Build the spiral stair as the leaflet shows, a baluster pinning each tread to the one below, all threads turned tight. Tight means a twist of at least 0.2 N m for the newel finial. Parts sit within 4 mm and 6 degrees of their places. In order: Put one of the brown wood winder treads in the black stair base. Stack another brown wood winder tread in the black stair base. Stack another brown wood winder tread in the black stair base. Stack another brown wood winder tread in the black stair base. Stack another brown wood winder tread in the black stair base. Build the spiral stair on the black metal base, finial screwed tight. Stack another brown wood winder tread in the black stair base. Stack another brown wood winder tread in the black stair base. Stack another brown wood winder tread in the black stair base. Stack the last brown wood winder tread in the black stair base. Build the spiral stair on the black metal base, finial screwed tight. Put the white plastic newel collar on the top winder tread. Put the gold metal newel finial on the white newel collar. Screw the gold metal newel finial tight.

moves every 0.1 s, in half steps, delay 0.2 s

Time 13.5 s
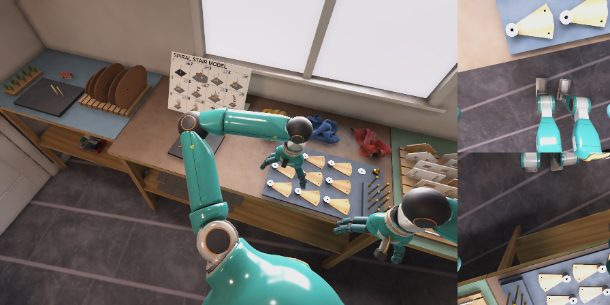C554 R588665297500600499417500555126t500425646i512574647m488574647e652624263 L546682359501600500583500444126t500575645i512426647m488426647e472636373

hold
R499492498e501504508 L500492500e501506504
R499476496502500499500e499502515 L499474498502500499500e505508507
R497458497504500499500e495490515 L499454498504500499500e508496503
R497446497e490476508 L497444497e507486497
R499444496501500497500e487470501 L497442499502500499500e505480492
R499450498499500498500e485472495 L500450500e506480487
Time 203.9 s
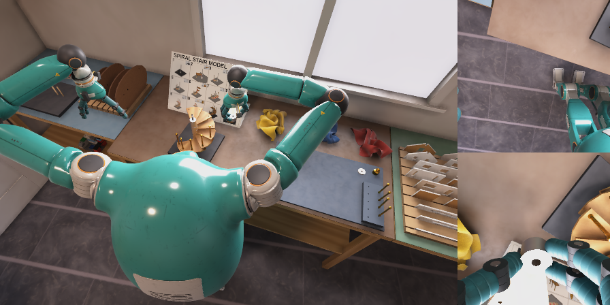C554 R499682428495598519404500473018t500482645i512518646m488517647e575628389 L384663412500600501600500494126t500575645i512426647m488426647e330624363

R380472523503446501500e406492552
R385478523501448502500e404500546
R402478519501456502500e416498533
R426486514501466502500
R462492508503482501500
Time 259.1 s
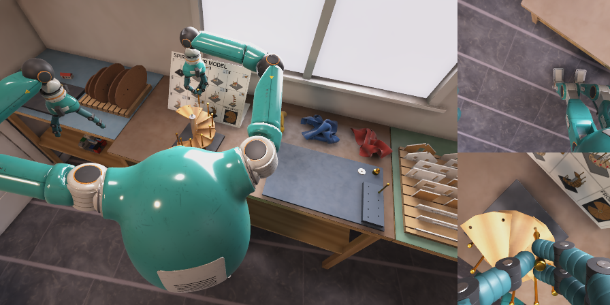C554 R463677457500600499589500545000t500492645i512506646m488506646e533627430 L367663396500600501598500519126t500575645i512426647m488426647e327624334

hold
hold
R499500498
R499502498
R499504498
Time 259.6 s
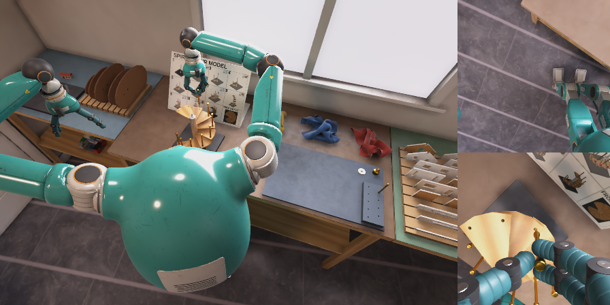C554 R463677457500600499589500545000t500492645i512506646m488506646e533627430 L367663396500600501598500519126t500575645i512426647m488426647e327624334

R501506497
R501512497
R502514499
R500510500
hold
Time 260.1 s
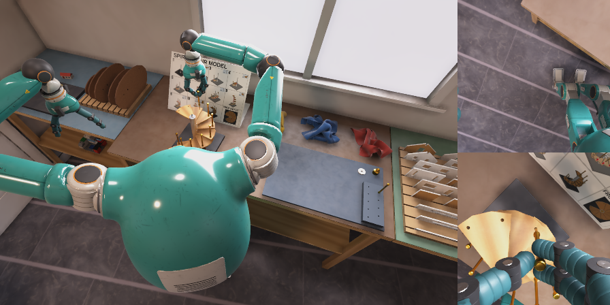C554 R463679457500600500589500545000t500492645i512506646m488506646e533628431 L367663396500600501598500519126t500575645i512426647m488426647e327624334

hold
hold
R494508500
R489514500
R490512502
R494508502
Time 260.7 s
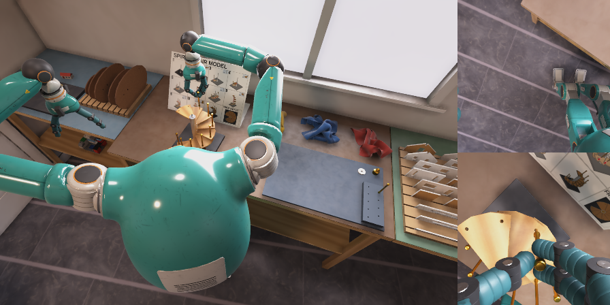C554 R463680457500600500589500545000t500492645i512506646m488506646e533629431 L367663396500600501598500519126t500575645i512426647m488426647e327624334

R498508501
R500510500
R500510500
R500508500
R504506499
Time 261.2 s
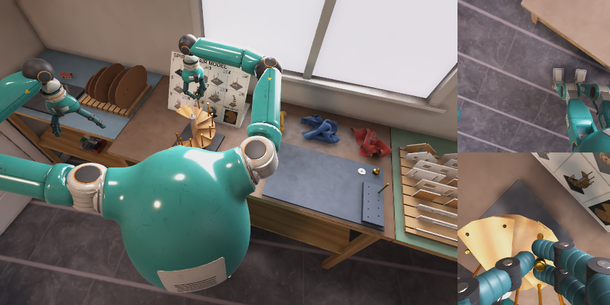C554 R461683457500600499589500545000t500492645i512506646m488506646e532630431 L367663396500600501598500519126t500575645i512426647m488426647e327624334

R510504498e512494498
R514502497
R514500497
R510500498
R506500498
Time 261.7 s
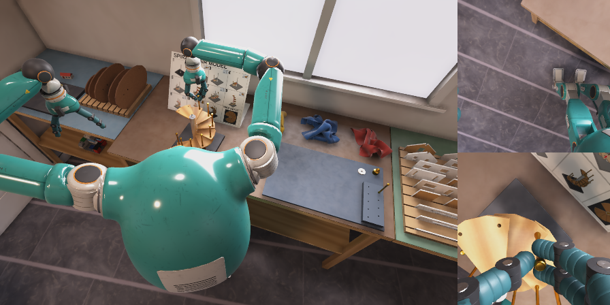C554 R463685456500600499589500545000t500492645i512506646m488506646e533630431 L367663396500600501598500519126t500575645i512426647m488426647e327624335

R502500499
hold
hold
hold
R496502501t500490501i500510501m500510501
R493502503t500488501i500512501m500512501
